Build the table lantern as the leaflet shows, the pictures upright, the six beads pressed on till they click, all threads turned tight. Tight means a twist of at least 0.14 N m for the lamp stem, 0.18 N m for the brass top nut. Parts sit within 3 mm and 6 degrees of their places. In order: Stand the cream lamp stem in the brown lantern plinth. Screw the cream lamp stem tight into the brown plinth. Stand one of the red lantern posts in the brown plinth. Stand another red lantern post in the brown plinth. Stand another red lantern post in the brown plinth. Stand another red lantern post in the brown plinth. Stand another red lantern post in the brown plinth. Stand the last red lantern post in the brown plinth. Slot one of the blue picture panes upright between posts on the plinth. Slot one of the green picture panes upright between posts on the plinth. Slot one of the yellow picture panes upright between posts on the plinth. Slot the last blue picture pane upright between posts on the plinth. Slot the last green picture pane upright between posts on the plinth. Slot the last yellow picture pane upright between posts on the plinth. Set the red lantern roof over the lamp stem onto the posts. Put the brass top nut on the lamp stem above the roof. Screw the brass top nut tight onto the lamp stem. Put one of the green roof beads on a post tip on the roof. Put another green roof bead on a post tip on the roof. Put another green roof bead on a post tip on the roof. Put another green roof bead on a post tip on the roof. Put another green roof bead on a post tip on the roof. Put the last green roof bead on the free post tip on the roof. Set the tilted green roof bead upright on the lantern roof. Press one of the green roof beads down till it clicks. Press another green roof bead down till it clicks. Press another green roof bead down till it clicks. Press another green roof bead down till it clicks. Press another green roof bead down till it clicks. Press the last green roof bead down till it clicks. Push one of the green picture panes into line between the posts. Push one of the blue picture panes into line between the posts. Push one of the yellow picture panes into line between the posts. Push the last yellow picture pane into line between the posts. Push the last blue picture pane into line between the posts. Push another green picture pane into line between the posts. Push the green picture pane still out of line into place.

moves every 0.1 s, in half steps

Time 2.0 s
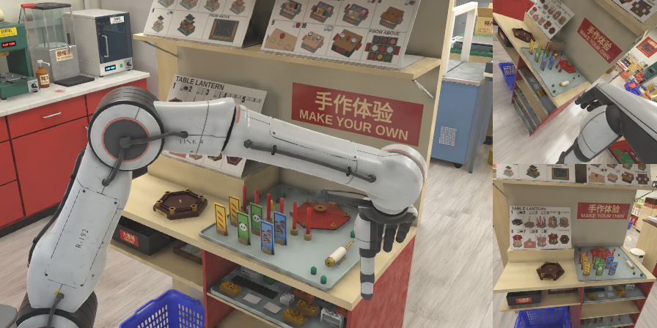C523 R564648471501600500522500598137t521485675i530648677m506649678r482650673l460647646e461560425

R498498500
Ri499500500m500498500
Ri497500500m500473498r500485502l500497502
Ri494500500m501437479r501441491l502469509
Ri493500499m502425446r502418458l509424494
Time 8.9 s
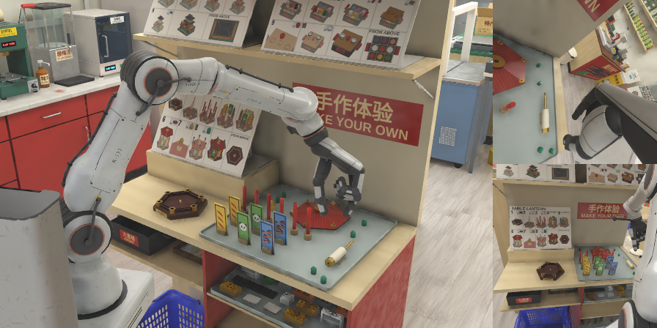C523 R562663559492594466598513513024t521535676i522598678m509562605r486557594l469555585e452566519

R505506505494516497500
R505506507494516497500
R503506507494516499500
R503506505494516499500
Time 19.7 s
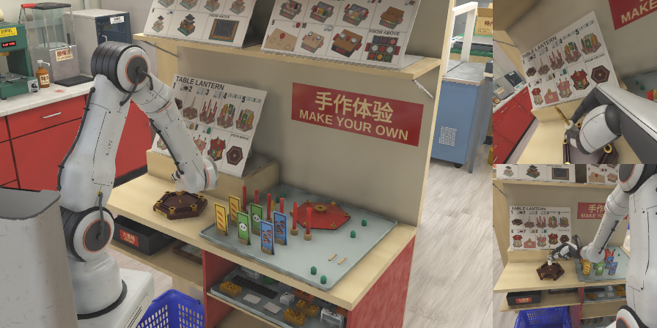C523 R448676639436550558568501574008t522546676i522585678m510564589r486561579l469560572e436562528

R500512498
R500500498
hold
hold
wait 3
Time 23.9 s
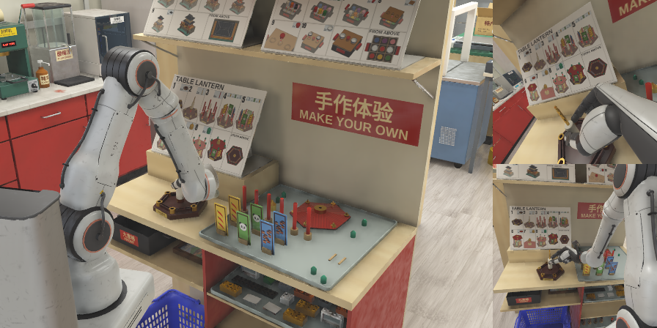C523 R449682639436550558568501573016t522541677i521591678m510564590r486561580l469559572e439565532

Rm500499505r500498506l501498505
Rt499498500m499498509r500496506l501498508
Rm499500506r500497505
Rm499502505l501498504
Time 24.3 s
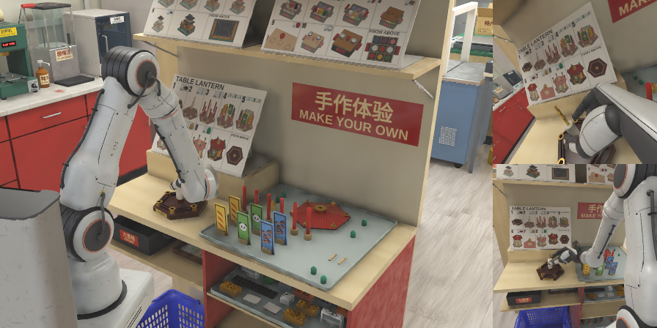C523 R449682639436550558568501573023t521536676i521598678m509562600r486556589l469556582e439565532

Rm500500503r500500503l501500502
Rm500500503r500501502
Rm500500503r500501502l500500501
Rm500500503r500501502
hold
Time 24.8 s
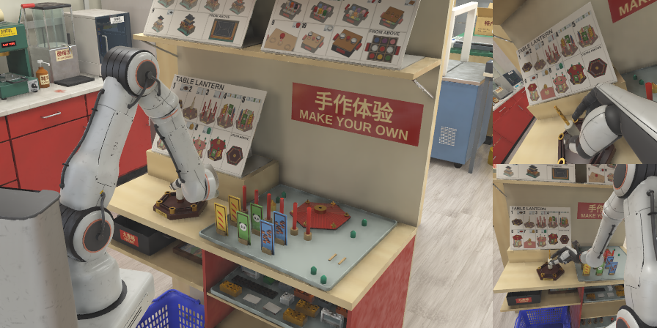C523 R449682639436550558568501573023t521536676i521598678m509562605r486557594l470555585e439565532

R498490498
R498470498
R500454500502496498500
R500450500503488493500
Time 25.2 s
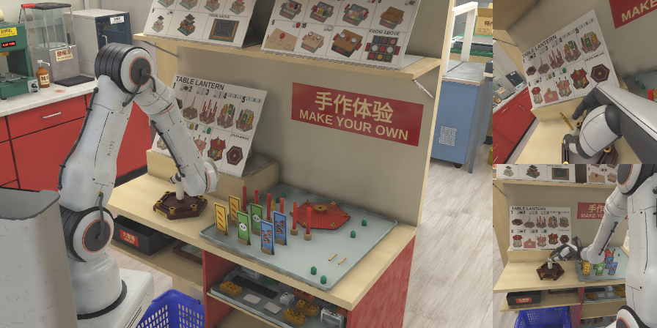C523 R449675639436550557566499575023t521536676i521598678m509562605r486557594l470555585e437563529

R502462502504478489500
R499478504507472485500
R499492504507468483500
R500498502507466483500
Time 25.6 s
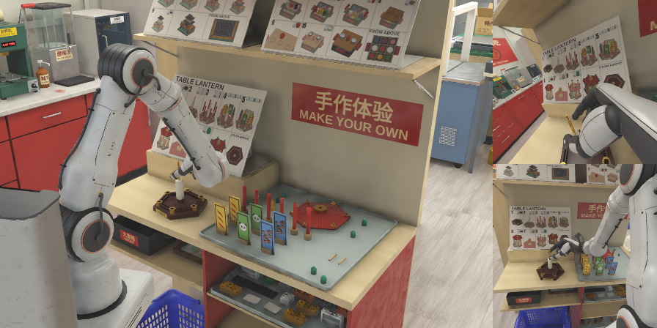C523 R448671639431557545548489587023t521536676i521598678m509562605r486557594l470555585e438563528

R502496502509466483500
R501496504509468485500
R499496504507468485500
R497496504507468483500
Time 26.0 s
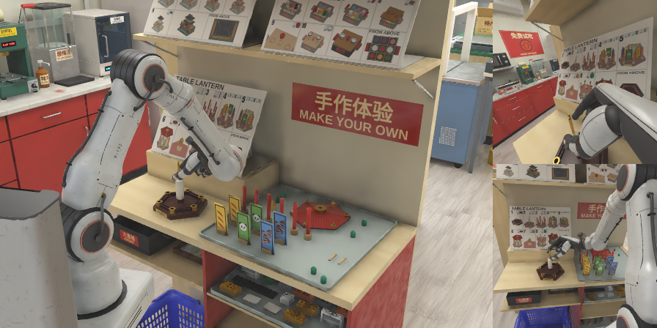C523 R448671640429564531523479595023t521536676i521598678m509562605r486557594l470555585e444567532

R497496504509468483500
R497496504509468483500
R497496504507468483500
R497496504507468483500
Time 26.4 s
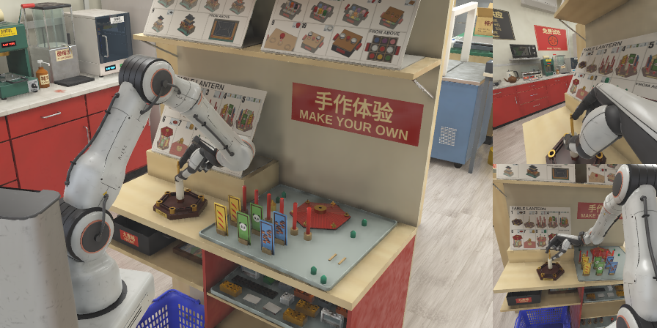C523 R448671640433572518495472596023t521536677i521598678m509562605r486557594l470555585e447571537

R495496503509468483500
R495496503507468485500
R495494503507468483500
R496496501507468483500
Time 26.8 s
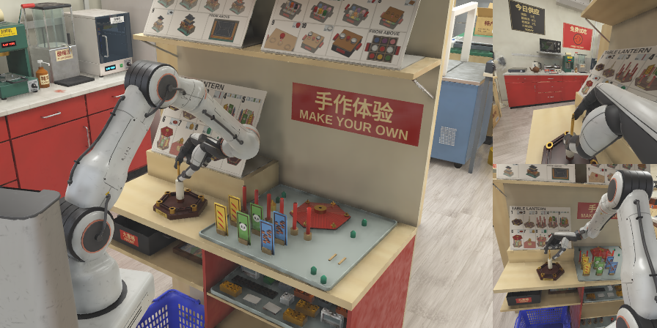C523 R448671640440580506468469589023t521536676i521598678m509562605r486557594l470555585e449575541

R496496501507468483500
R495496503507468485500
R495494503507468485500
R493496503507468483500
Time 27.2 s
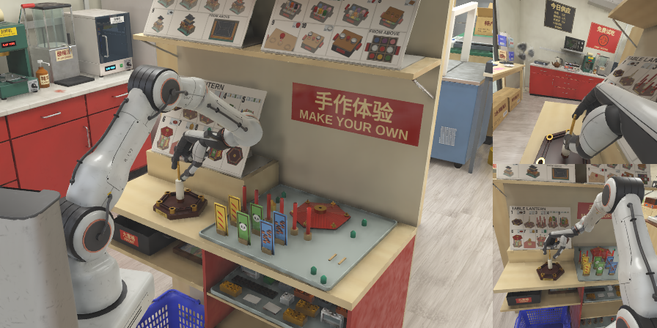C523 R447671641451587497443470577023t521536676i521598678m509562605r486557594l470555585e449578546

R494496501509468483500
R494498501507468483500
R494496501507468483500
R494496501507466483500
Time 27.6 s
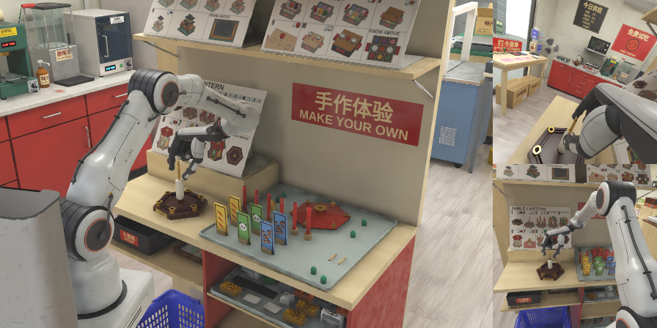C523 R447671641464593492422475558023t521536677i521598678m509562605r486557594l470555585e448581550

R494496501507468483500
R492498500507468483500
R492498499507468483500
R494498501505468483500
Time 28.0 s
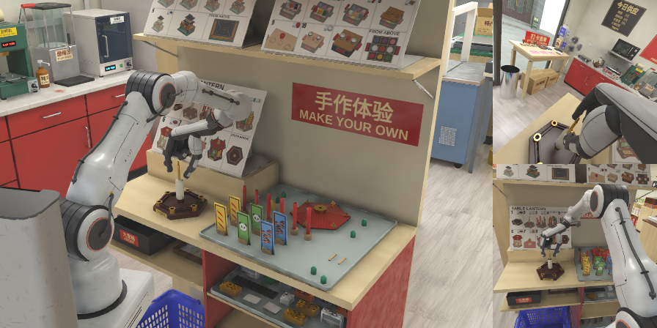C523 R446671641480597491408484535023t521536677i521598678m509562605r486557594l470555585e445583554

R494496501505468483500
R492498499507468483500
R494504497507470483500
R494514499505472485500
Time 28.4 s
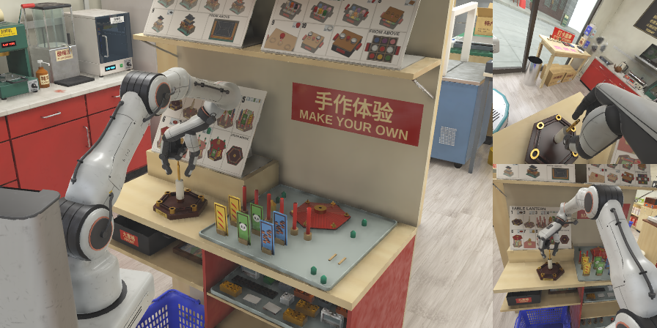C523 R446672642495600493401496512023t521536676i521598678m509562605r486557594l470555585e442584556

R494524499504478489500
R496534497503488494500
R501530496500496498500
R500518498
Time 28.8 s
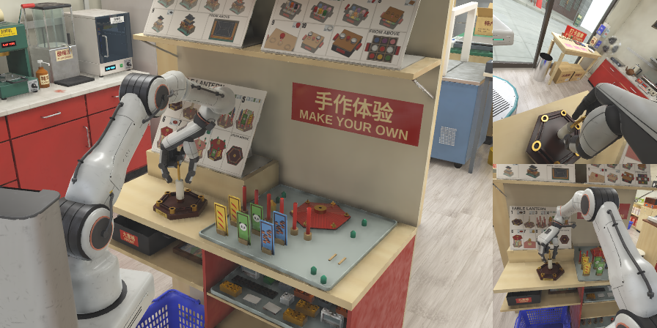C523 R446679642500600494400500503023t521536677i521598678m509562605r486557594l470555585e440586559

hold
R498498498
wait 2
R500498498t500502500i500496500
R502496498t500505500i500494500
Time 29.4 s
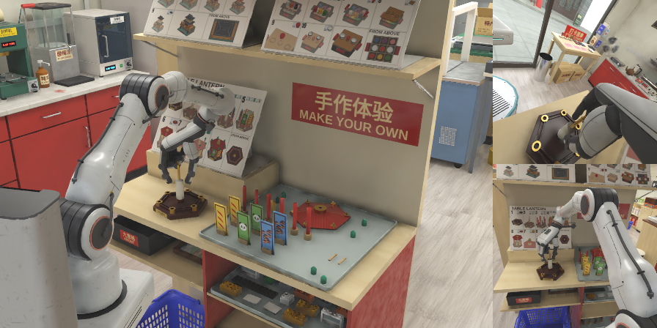C523 R446679642500600494400500504022t521536676i521597678m509562605r486557594l470555585e440586559

Ri500494500
R500498498t500504500i500493500
Rt500504500i500493500
Rt500504500i501493499
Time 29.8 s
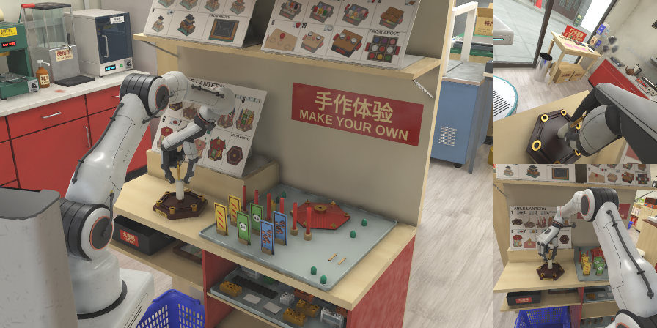C523 R446679642500600494400500504012t521542677i522588679m509562605r486557594l470555585e440586559

Rt500504500i501493499
R500498498500502500500t500502499i501496499r500500499
R500498498500514500500t500505498i501493498m500500497r500501497l501501498
R500498498500530500500t501509498i502490497m500499495r500500496l501501496
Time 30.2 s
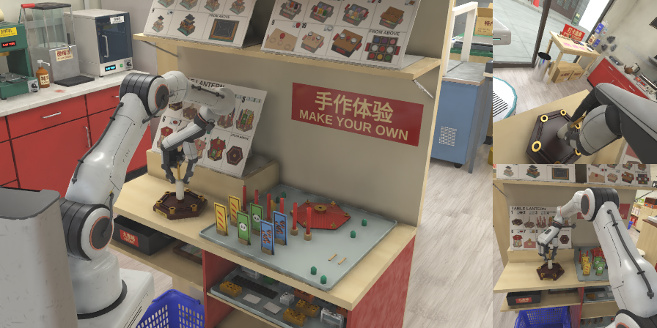C523 R446679642499600494400500508010t521543676i522585678m509562605r486557593l470556584e440585558

R503498496500550500500t501510498i501490497m500500495r500500496
R505498497502566498500t502511498i501490497m500500495r500500496l501501496
R505498495502576498500t502511497m500500496r500500496l501501497
R503498494502580498500m500500496r500501496l500501497
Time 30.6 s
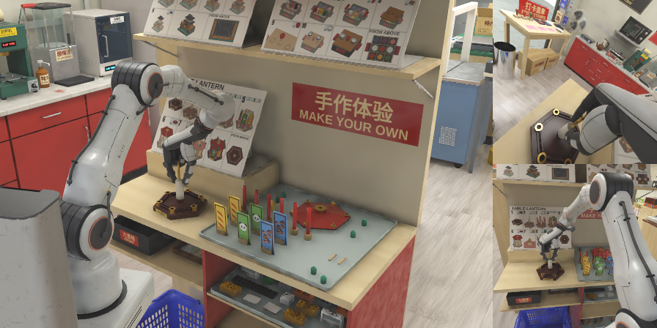C523 R446679642497600494414500552009t520544676i522585678m509562598r486557587l470557579e438575548

R503498494502582498500t503510497m500500496r499501496l500501497
R503498494502582498500m500500496r499501496l500501497
R501498492502578498500m500500496r500501496l500501497
R501498492500576498500m500500496r500501497l500501497
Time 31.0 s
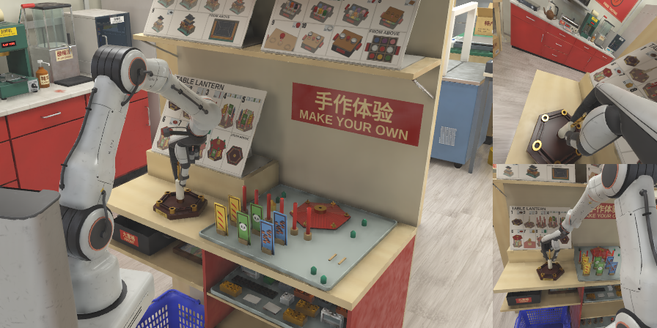C523 R447679642494600497460500592009t521544676i522585678m509562593r486558582l469559575e431564534

R500498492501564496500
R499498494501552496500i502489497m500501497r499502498
R499500494501542496500
R499500494500536498500
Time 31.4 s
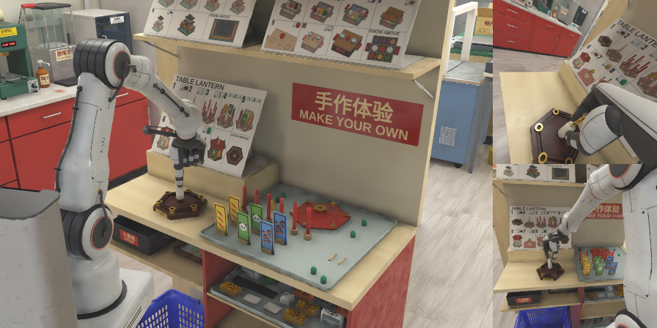C523 R447679641494600500501500600009t521544676i523586678m509563589r486560580l469559573e425560527

R497500493498532498500
R499500494498530498500
R499500494498528498500
R499500494498526498500
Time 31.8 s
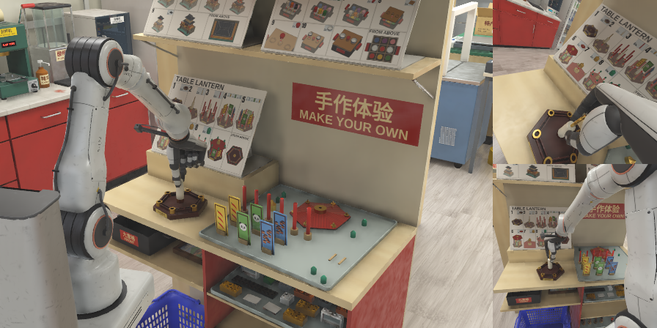C523 R447679641494600502524500597009t521545676i523586678m509564589r486560580l469559573e422558525

R499500494498524498500
R499500494498522500500
R499500494498522500500
R499500494498526498500
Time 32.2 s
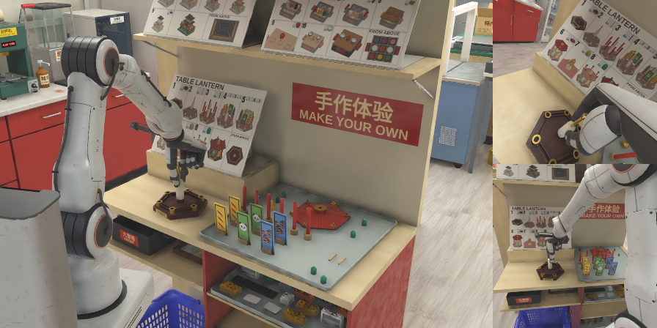C523 R447679641494600503541500591009t521545676i523586678m509564589r486560580l469559573e420558524

R497500493498528498500
R499500494498532498500
R499500494498536500500t503508498r500501499
R497500493498548500500
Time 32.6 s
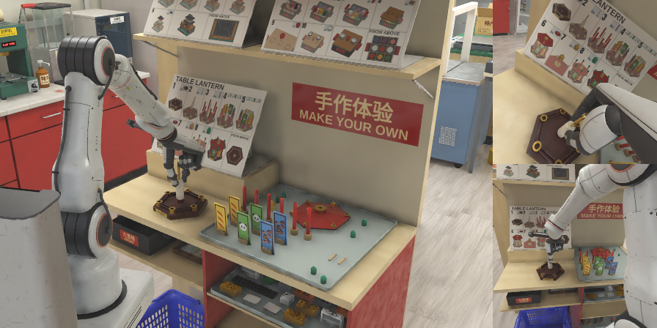C523 R447679641495600504561500579009t522545676i523586679m509564589r486560580l469559573e418558524

R497500493498560498500
R497500495498568498500
R497500495498574498500
R497500495498576498500
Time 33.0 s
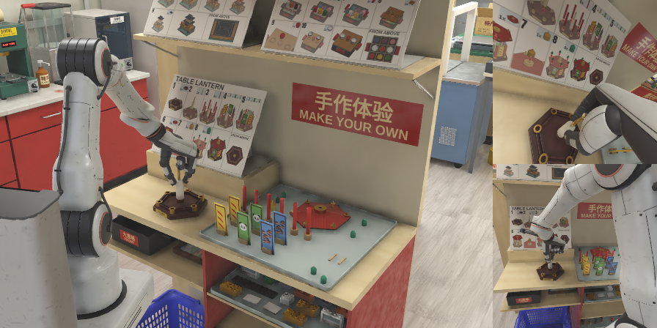C523 R447679640497600506592500540009t523544676i523586678m509564589r486561579l469559573e415560531

R494500497498574498500
R494498497496572499500
R496498497496570499500
R496500499498570500500
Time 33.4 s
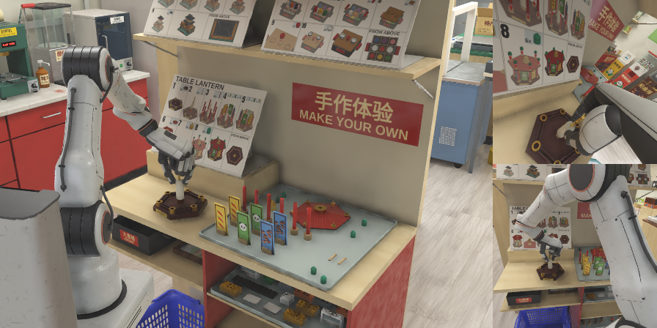C523 R446679640501600506599500486010t523544676i523585678m509563589r486561579l469559573e412567544

R496498499498568500500
R496498499498570500500
R496500499498570500500t500508498i501490497
R496500499500564502500t500504499i500495499
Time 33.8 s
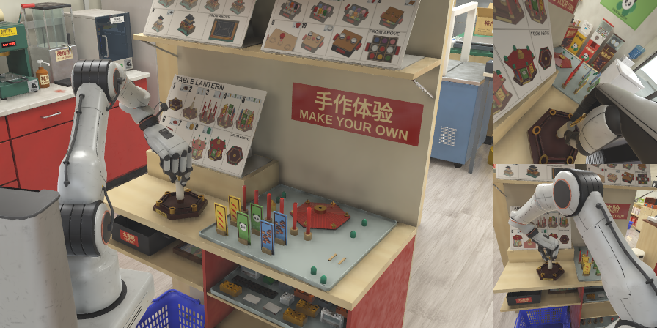C523 R446679640505600505578499438010t523544676i523586678m509563589r486561579l469559573e413578557

R498498500500552502500t500499500i500501500
R498498500500532502500
Rt500498500i500501500
Rt500498500i500502500
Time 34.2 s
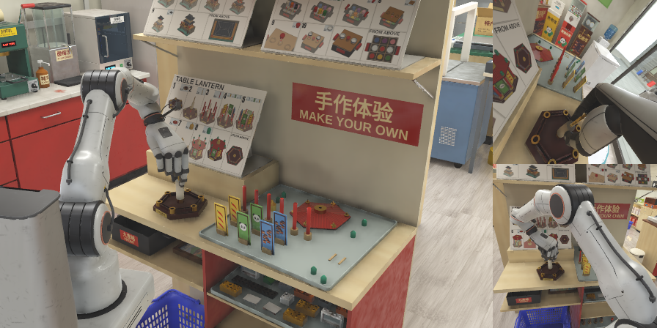C523 R445679640505600503560500420012t523542676i522588679m509563589r486561579l469559573e415584563

Rt500496500i499503500
R502500498500500500500t499493500i499510499m500499507r500500504l501497504
Rt499495500i499508499m500499506r500498505l501496505
Rm500499510r500497510l500499506
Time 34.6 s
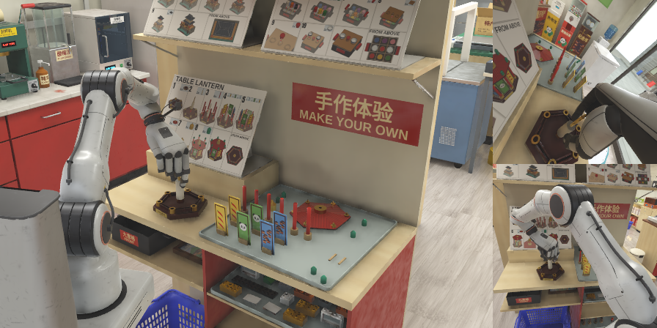C523 R445679640505600503560500420022t522536676i522596678m509562594r486560583l469556576e415585563

R500498498500496500500m500500505r500499506l500499504
R501498496500482500500r500500505
R503498496500466500500i500499500m499500503r500500503l501500502
R505496497500448500500r500500503l501500502
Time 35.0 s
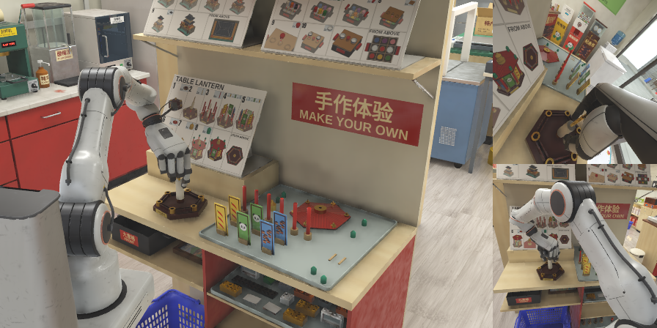C523 R445679640504600504570500429024t522535676i521598678m509562600r486558591l469556581e414582561

R505496497500432500500m500500503r500500503l501500502
R505496497502422500500m500500503r500499502l501500503
R504496499502416500500m500500503
R504498499502412500500m500500503
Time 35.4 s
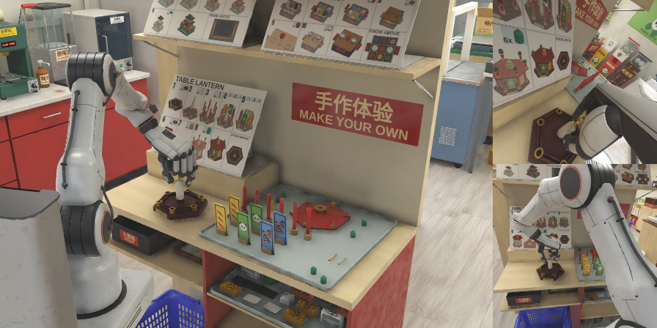C523 R446679641501600505598500479023t522535676i522598678m509561604r486557594l470556584e412569547

R504498499502412500500
R502496498502412500500
R502496498502414500500
R502498498502420502500
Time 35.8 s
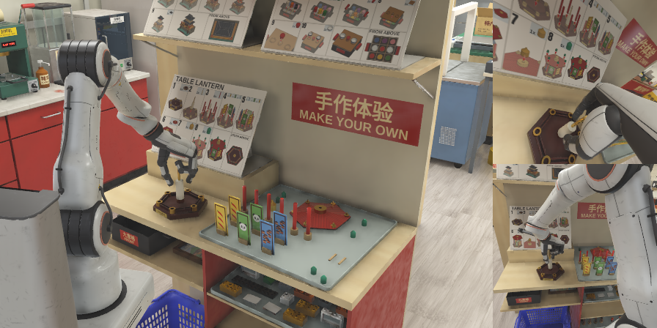C523 R446679641498600504589500545023t522535676i522597678m509561605r486557594l470556584e415561532

R502498498502426502500
R502496500504440503500
R502494498504454503500
R504496499504462503500
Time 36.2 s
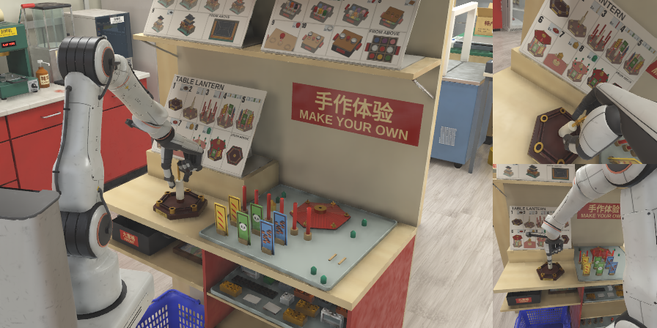C523 R446679641496600502559501581023t522535676i522597678m509561605r486557594l470556584e418558525

R504496499502468500500
R502498498502474500500
R500498500502476502500
R502498498502476502500
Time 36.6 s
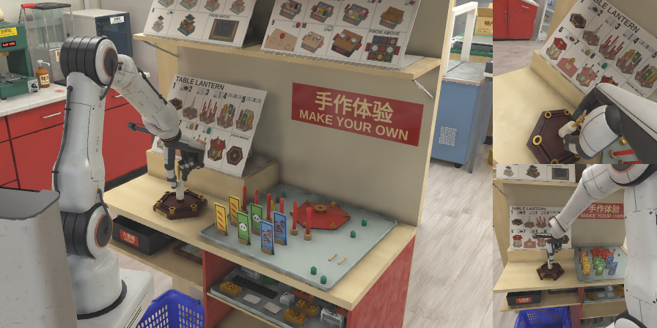C523 R446679641495600502540500592023t522535676i522597678m509561605r486557594l470556584e420558525

R502498500502476502500
R500498500500478502500
R500498498500476502500
R500498498502474500500
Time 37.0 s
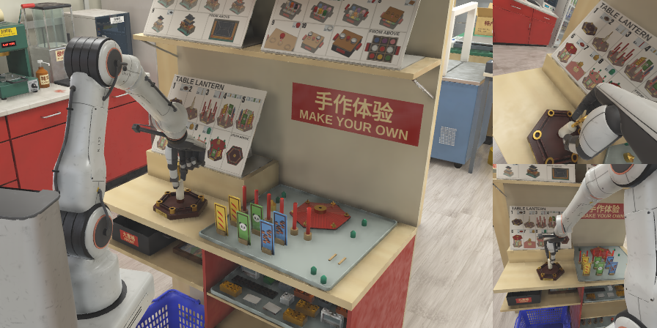C523 R447679641495600501523501597023t522535676i522597678m509561605r486557594l470556584e422558525

R500496500502472500500
R500498500500466502500
R500498500500460502500
R500498500502450502500
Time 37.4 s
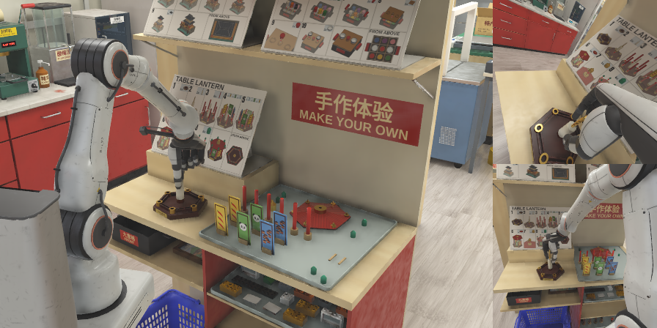C523 R447679642495600499497501600023t522535676i522597678m509561605r486557594l470556584e425560528

R500498500502442502500
R500498500502434502500
R500498500500424502500
R500498500499416504500
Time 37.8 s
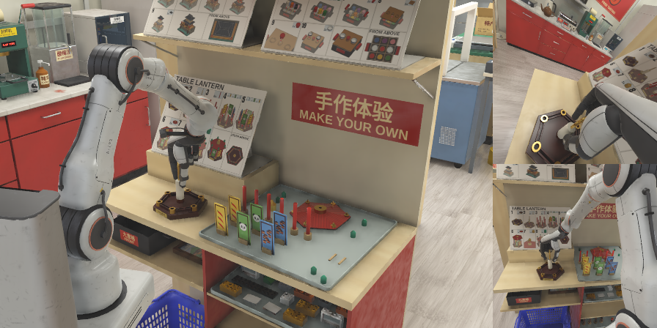C523 R446679642497600498448500586023t522535676i522597678m509561605r486557594l470556584e432565536

R500500498499412504500
R498502498498412502500
R498500498498414502500
R498500498496424501500
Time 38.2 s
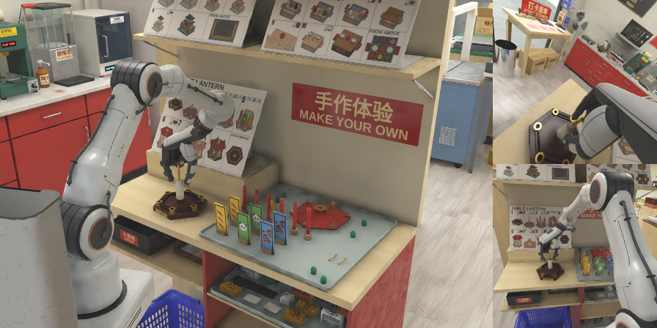C523 R446679643498600497407500536023t522535676i522597678m509561605r486557594l470556584e439578551

R501502496496440501500
R501502496496460501500
R501500496496480499500
hold
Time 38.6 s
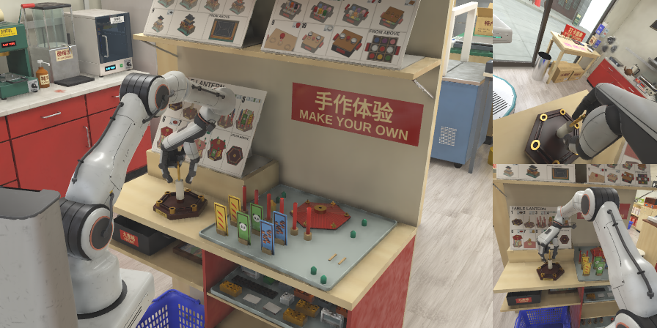C523 R446679643499600495400500504023t522535676i522597678m509561605r486557594l470556584e440586559

hold
Rt500503500i500496500
hold
Rt499503500i499496500
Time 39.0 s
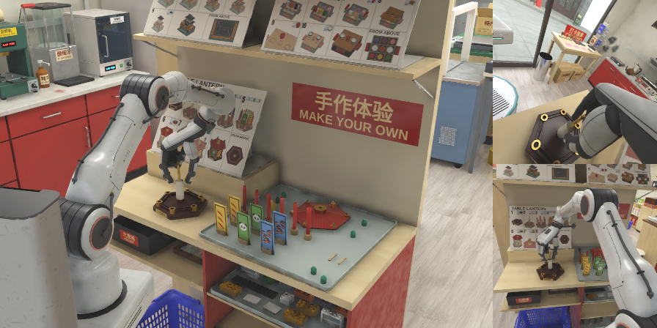C523 R446679642500600494400500504019t522538676i522595678m509561605r486557594l470556584e440586559

Rt499503500i500496500
Ri500495500
Rt500503501i500495500
Rt500503501i500495500
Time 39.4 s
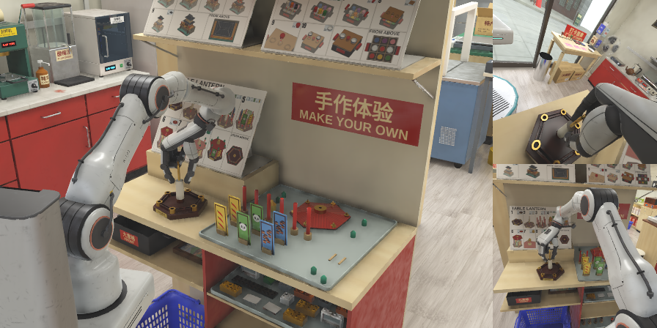C523 R446679642500600494400500504014t521541676i522590678m509561605r486557594l470556584e440587559

Rt500504500i500495500
Rt500506500i501495500
Rt500502500i500498500
Rt500505498i501495498m500500499r500500499l500500499
Rt501509497i502490497m500500495r500500496l500500496
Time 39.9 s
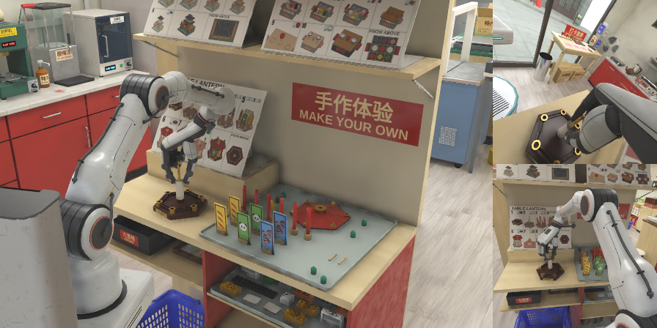C523 R446679642500600494400500504009t521544677i522586679m509562605r486557594l470556584e440587559

Rt501512496i502488496r500500496l501500496
Rt501511497m500500495r500500496l501501496
Rt501511497m500500495r500500496l501501496
Rr500500496
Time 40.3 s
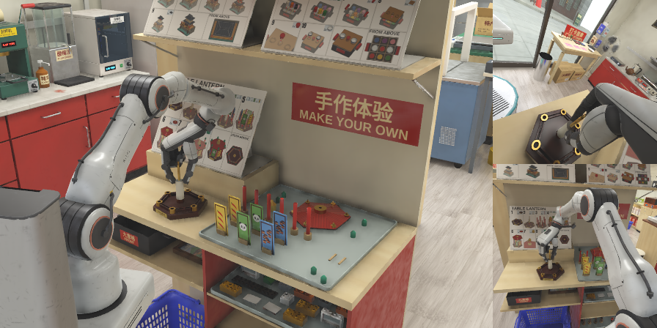C523 R446679642500600494400500504008t521544676i522585678m509562598r486557588l470557578e440587559

Rm500500496r500501496l500501497
R501498496500506500500m500500496r500501496l500501497
R501498496500518500500
R501498496500536500500m500500496r499501497l500501497
